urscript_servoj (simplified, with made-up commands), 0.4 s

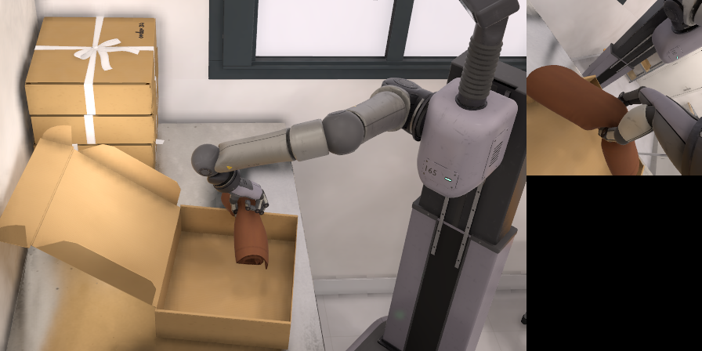R joints 107 -9 -59 80 -129 100 -23, 413 -317 188, 0 -1 -100, -81 59 0, 29, tips 10 17 104, 20 57 106, 6 60 106, -8 35 50. Torso joints 829. Camera 1465 543 1409, -61 -48 -63, -65 76 5
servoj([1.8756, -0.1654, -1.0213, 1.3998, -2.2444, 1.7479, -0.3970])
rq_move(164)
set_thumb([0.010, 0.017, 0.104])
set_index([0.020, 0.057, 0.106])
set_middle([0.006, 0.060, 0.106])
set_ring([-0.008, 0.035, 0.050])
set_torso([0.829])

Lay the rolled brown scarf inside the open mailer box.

servoj([1.7555, -0.0961, -0.8368, 1.2120, -2.1134, 1.6420, -0.0642])
rq_move(212)
set_thumb([0.013, 0.022, 0.104])
set_index([0.020, 0.055, 0.105])
set_middle([0.006, 0.057, 0.105])
set_ring([-0.008, 0.034, 0.052])
